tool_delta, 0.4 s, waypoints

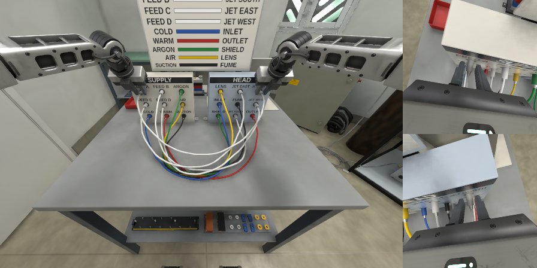R 253 227 548, 1 82 57, 100 0 -1, 25. L -256 228 546, -1 83 56, 100 1 1, 25. Base. Head 0 40. Camera 404, 0 64 76, 100 0 0

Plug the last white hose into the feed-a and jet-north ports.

R490501471 L490499472 B500500500
